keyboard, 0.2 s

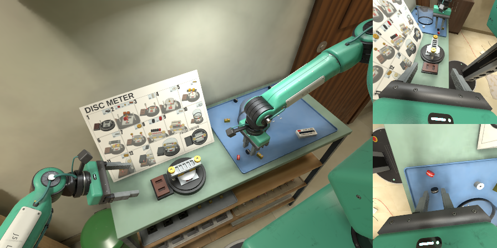R 189 728 477, 0 100 0, -48 0 88, 32. L -210 604 303, 75 57 34, 41 0 -91, 88. Base. Camera 763, -5 76 64, 100 7 0

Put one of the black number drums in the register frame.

R> f6
